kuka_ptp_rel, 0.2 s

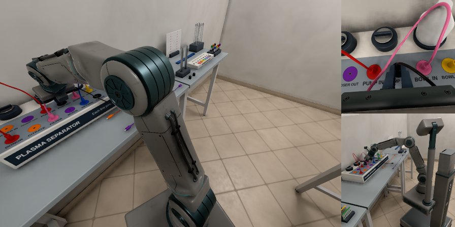R joints -19 18 13 88 -13 34 15, 621 307 111, 59 28 -76, 41 -91 -2, 11. Torso joints 286. Base. Camera -5 110 452, 64 -35 -69, -49 -87 0

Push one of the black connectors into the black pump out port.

PTP_REL {A1 -0.28, A2 0.46, A3 -0.26, A4 0.64, A5 -0.40, A6 -1.03, A7 0.47}
GRIP(0.1)
